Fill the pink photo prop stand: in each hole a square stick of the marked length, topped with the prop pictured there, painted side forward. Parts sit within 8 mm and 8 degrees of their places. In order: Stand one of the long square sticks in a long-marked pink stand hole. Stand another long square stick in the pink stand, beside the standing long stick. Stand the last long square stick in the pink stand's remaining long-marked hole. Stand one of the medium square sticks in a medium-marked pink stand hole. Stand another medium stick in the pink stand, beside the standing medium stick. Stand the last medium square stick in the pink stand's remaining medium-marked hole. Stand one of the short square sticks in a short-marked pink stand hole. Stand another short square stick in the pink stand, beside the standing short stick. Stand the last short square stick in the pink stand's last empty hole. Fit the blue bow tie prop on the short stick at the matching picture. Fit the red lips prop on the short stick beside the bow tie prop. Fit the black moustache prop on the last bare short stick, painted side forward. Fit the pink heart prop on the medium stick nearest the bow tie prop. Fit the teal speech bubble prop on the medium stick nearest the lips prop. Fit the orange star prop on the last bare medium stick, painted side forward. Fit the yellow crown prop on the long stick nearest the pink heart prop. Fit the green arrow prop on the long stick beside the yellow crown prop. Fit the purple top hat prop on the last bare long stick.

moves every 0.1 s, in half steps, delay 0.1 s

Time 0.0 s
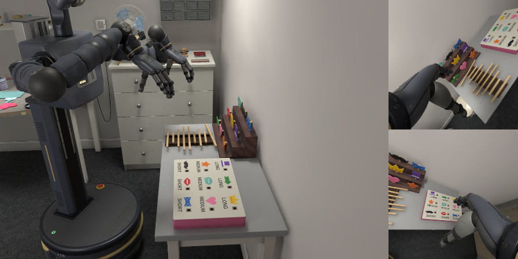C528 R465594503500600500594500465096t515488623i521606624m504606625r487607622l472604602e401567445 L479611590500600500406500535096t515512623i521394624m504394625r488393622l472396602e453604668

hold
Lm500502500
Li498500500m500519499r500511501l500502501
Li496500500m500544485r500542494l502524507
Li495500500m501555462r502564467l506554496
Lm502541456r503551448l507561468
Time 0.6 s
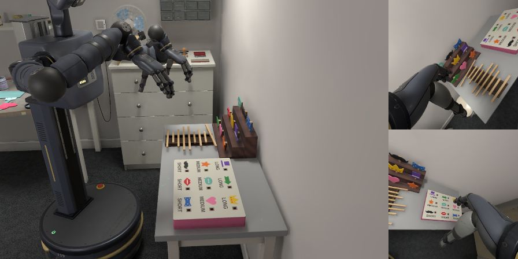C528 R465594503500600500594500465096t515488623i521606624m504606625r487607622l472604602e401567445 L479611590500600500406500535080t515512623i517394624m504438610r488437614l474423609e453604668

Li498500500m502518469l504538454
Lm501504487l502511463
Lm500501493l500500483
Lr500500495l501500494
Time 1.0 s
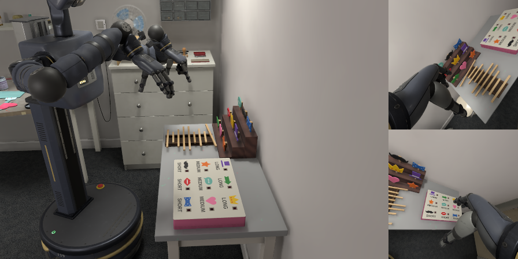C528 R465594503500600500594500465096t515488623i521606624m504606625r487607622l472604602e401567445 L479611591500600500406500535072t515512623i516395624m506456579r490460571l479461563e453604668

R500494500 L500494500l500500498
R500482500e500482500 L500482500r500500498e500482500
R500466500e500466500 L500466500r500500499e500466500
R498452500e500456500 L498454500e502456498
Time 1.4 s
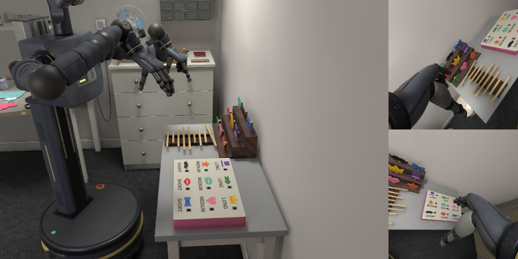C528 R465591503500600500594500465096t515488623i521606624m504606625r487607622l472604602e401566445 L479608590500600500406500535072t515512623i515394624m506457575r490460567l479461560e453603668

R498448500e500454502 L498448500e505456495
R500456500e500458500 L500456500e502458498
R502462500e500462500 L500462500e500460500
R500466500e500464500 L500464500e498464500
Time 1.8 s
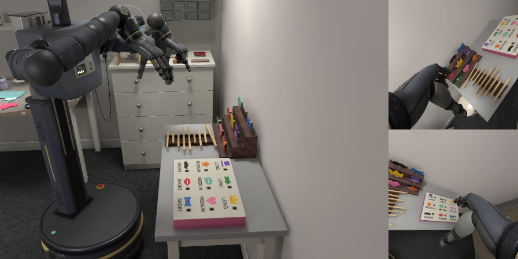C528 R465580503500600500594500465096t515488623i521606624m504606625r487607622l472604602e401554445 L479597591500600500406500535072t515512623i515394624m506457575r490460567l479461560e453591668

R500466500e500464498 L500466500e496462503
R500474500e500468498 L500474498e493466505
hold
hold
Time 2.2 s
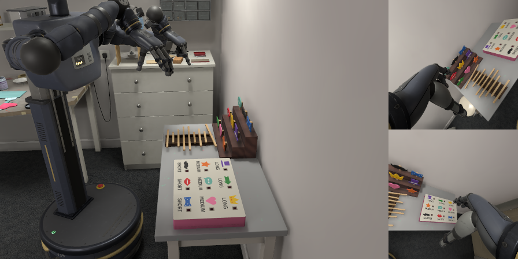C528 R465574503500600500594500465096t515488623i521606624m504606625r487607622l472604602e401548445 L479591590500600500406500535072t515512623i515394624m506457575r490460567l479461560e452585668

hold
hold
R498498500
B500500499
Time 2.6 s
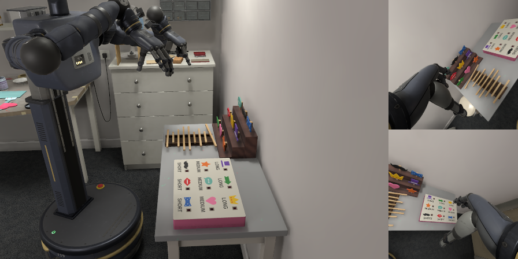C528 R465574503500600500594500465096t515488623i521606624m504606625r487607622l472604602e401548445 L479592590500600500406500535072t515512623i515394624m506457575r490460567l479461560e452585668

B500500490
B500500476
R499500496 B500500460
B500500447
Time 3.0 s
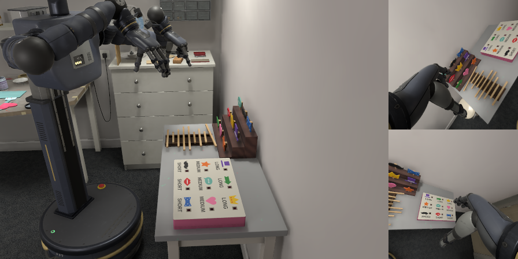C528 R462574498500600500592500461096t515488623i521606624m504606625r487607622l472604602e397548443 L480592585500600500408500539072t515512623i515394624m506457575r490460567l479461560e456585665

B500500437
R498498499 L499498496 B500500432
R497498499 B500500431
B500500434
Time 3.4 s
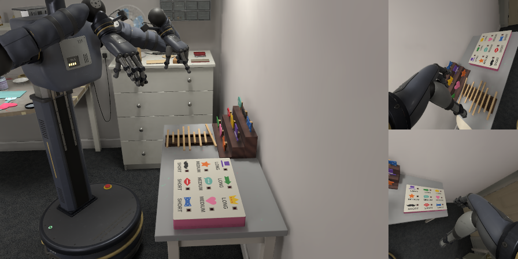C528 R443574476500600500581500442096t515488623i521606624m504606625r487607622l472604602e366548437 L480591557500600500419500558072t515512623i515394624m506457575r490460567l479461560e475585639

L498500501 B500500440
B500500450
R502500503 B500500464
L502500503 B500500480
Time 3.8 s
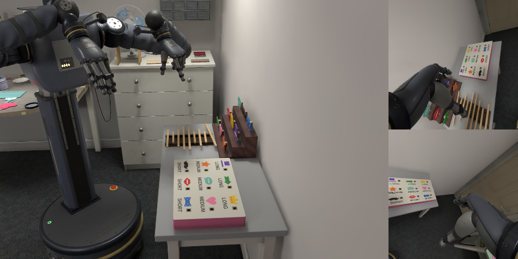C528 R428574465500600500572500430096t515488623i521606624m504606625r487607622l472604602e348548437 L477591539500600500428500570072t515512623i515394624m506457575r490460567l479461560e483585623

B502500493
R502500503 L503500505 B512500500
R503500500 B527500501
B542500501
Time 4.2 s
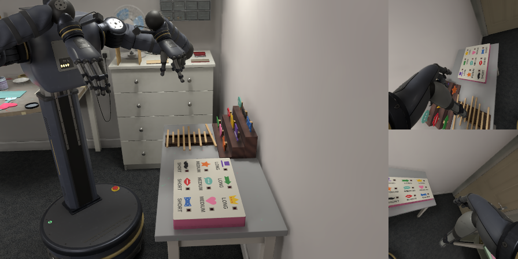C528 R429573461501600499570499429096t515488623i521606624m504606625r487607622l472604602e348548434 L479591534501600499430501571072t515512623i515394624m506457575r490460567l479461560e489585615

L508506490 B551500500
B555500500
B553500500
B546500500
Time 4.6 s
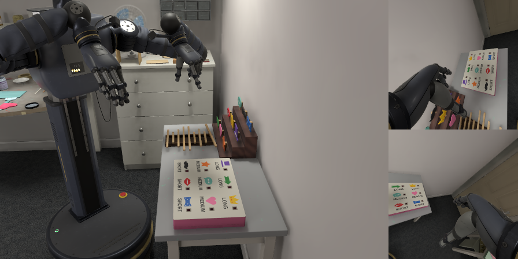C528 R447575442500600500570500429096t515488623i521606624m504606625r487607622l472604602e364548417 L497592516500600500430500571072t515512623i515394624m506457575r490460567l479461560e505585598

B535500500
B520500500
hold
hold
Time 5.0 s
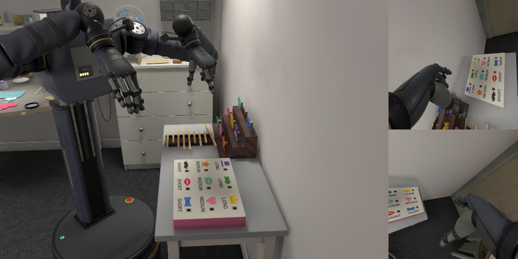C528 R455575435500600501570501429096t515488623i521606624m504606625r487607622l472604602e371548410 L504592508500600500430499571072t515512623i515394624m506457575r490460567l479461560e512585591

hold
hold
hold
hold
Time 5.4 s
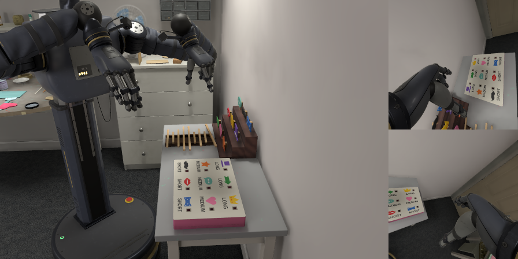C528 R454574436500600500570500429096t515488623i521606624m504606625r487607622l472604602e371548410 L503592509500600500430500571072t515512623i515394624m506457575r490460567l479461560e512585591

hold
hold
E507503
E529511
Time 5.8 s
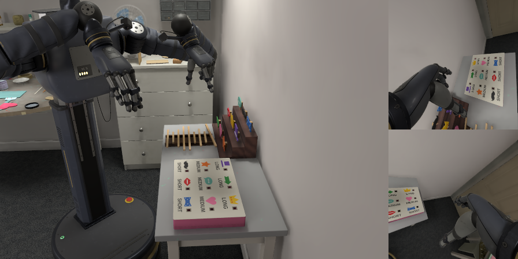C528 R453574436500600500570500429096t515488623i521606624m504606625r487607622l472604602e371548410 L503591510500600500430500571072t515512623i515394624m506457575r490460567l479461560e512585591

E561522
E588532
E598536
E587532
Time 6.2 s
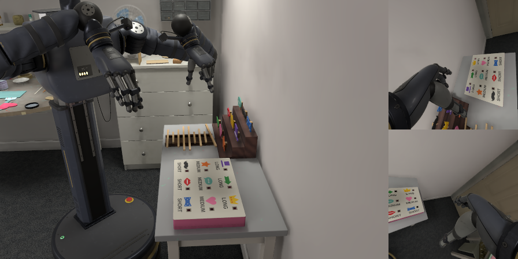C528 R454574436500600500570500429096t515488623i521606624m504606625r487607622l472604602e371548410 L503591510500600500430500571072t515512623i515394624m506457575r490460567l479461560e512585591

E558521
hold
hold
hold
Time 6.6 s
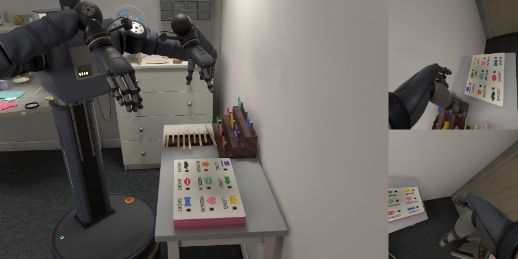C528 R454574436500600500570500429096t515488623i521606624m504606625r487607622l472604602e371548410 L503591509500600500430500571072t515512623i515394624m506457575r490460567l479461560e512585591

hold
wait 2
R498508496502498498500 L505506508502498500500t500497501i500503501
R495518492506496496500 L513514515504496498500t500489501i500511501e497482532
R493532487511494491500 L524524528506492498500t500489501i500511501e491470557
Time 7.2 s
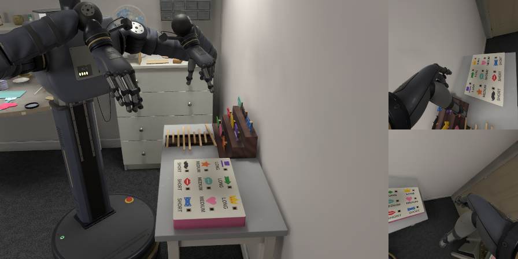C528 R453575436501600501571500429096t515488623i521606624m504606625r487607622l472604602e370549410 L504592510500600501429500571071t515512623i515395624m506457575r490460567l479461560e512585592

R490546481517492489500 L534536543508488497500t500488500i500513500e480472570
R488562473523488484500 L543546557512484495500t500489500i500513500e474472576
R485572469527486482500 L549554562514482495500t500487500i500513500e470464577
R483576467527486482500 L546562564514480495500t500486500i500513500
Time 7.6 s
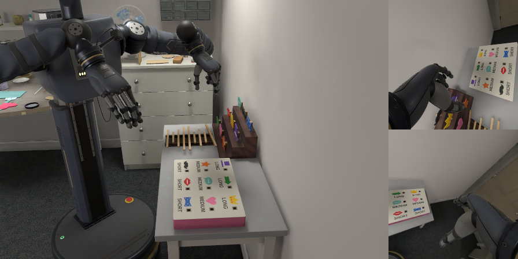C528 R452587431510598516576503435096t515488623i521606624m504606625r487607622l472604602e353562408 L513601521503600508422497563044t515495624i516414625m506457575r490460567l479461560e506576610

R485576467527486482500 L540566565513480493500t500488500i500512500
R487578469527486482500 L527574564515478493500t500490500i500512500
R487576469526486480500 L515580559515478493500t500491500i500511500
R487576469528486480500 L500586552515478493500t500491500i500511500
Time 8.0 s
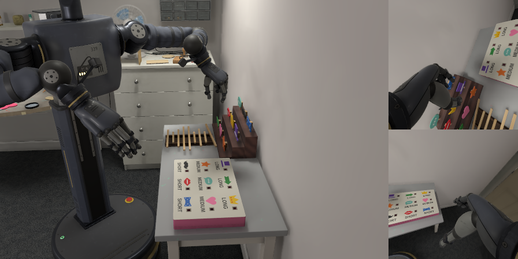C528 R449602426519592534583504444096t515488623i521606624m504606625r487607622l472604602e341571410 L520614534505598518414494551025t515482624i516427625m506457575r490460567l479461560e502570619

R485576467529486482500 L488588549516478495500t500490500i500510500
R487578467527486482500 L476586546516478495500t500490500i500505500
R487578467525486482500 L466584545517478493500t500496499i500504499
R487578469525486482500 L451580542517476493500t502483494i503518493m500500497r500499498l500500498
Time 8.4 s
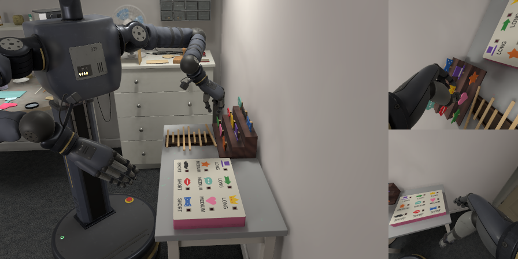C528 R446618420526579555589503454096t515488623i521606624m504606625r487607622l472604602e332579414 L518633546505595530407493535007t515470625i516439625m506457575r490460567l479461560e500573620

R489578469526486480500 L441574541519476492500t500496499i500504499m500500499r500499499l501500500
R489578469526486480500e528566518 L431566540519476492500t501484495i502514495m500500498r500499498l500500499
R490574473525488482500 L429556534518476495500t501484494i502513494m501500497r500500497l501500497e490570471
R493548483517492487500 L445536517512484497500t499503501i499496501m500500501r500500501l500500501e515528461
